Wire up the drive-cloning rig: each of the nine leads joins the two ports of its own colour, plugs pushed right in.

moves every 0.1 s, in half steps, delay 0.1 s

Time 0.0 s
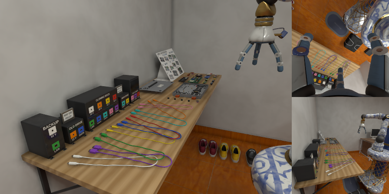C520 R606541443500600500462500407142t500418647i571541647m429541647e655482377

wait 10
Rt500506500i495497500m505497500
Rt500512500i490494500m510494500
Rt500511500i490494500m510494500
Rt500509499i491495499m509495499
Rt500506500i491495500m509495500
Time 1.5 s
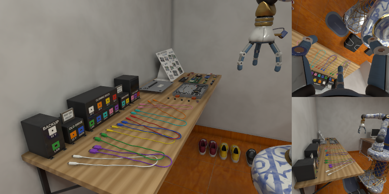C520 R606541443499600500462500407124t500430647i561535647m439535647e655482377

Rt500505500i490495500m510495500
Rt500506500i490494500m510494500
Rt500507500i490494500m510494500
Rt500508500i490494500m510494500
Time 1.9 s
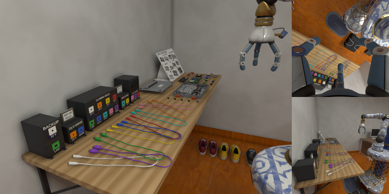C520 R606541443499600500462500407102t500437647i549529647m451529647e655482377

Rt500508500i490494500m510494500
Rt500508500i490494496m510494496
Rt500508500i490494492m510494492
Rt500509500i490494488m510494488
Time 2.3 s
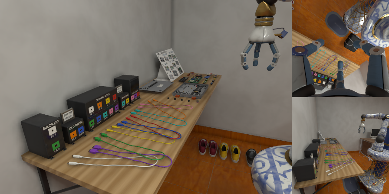C520 R606541443500600500462500407077t500447647i537521645m463521645e655482377

Rt500510498i490494489m510494489
Rt500512493i490495493m510495493
Rt500512489i491495497m509495497
Rt500512488i491495499m509495499
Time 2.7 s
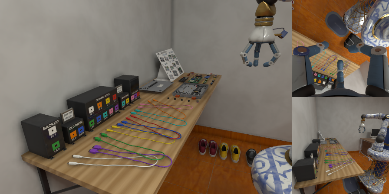C520 R606541443499600500462500407049t500460643i525515633m475515633e655482377

Rt500510492i491495500m509495500
Rt500508496i496497500m504497500
Rt500506499i496497500m504497500
Rt500505500
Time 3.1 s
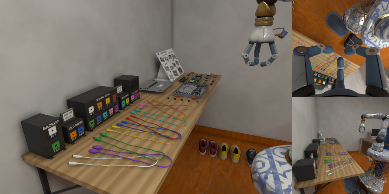C520 R606541443499600500462500407028t500473633i517510633m483510633e655482377

Rt500505500i498499500m502499500
Rt500507500
hold
Rt500502500
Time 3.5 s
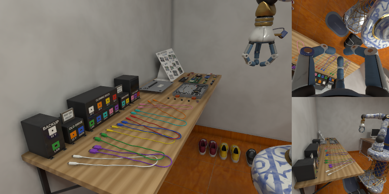C520 R606541443500600500462500407020t500480633i515508633m485508633e655482377

Rt500502498i496498497m504498497
Rt500502500i500500499m500500499
Rt500502499i497498498m503498498
Rt500501501i502501501m498501501
hold
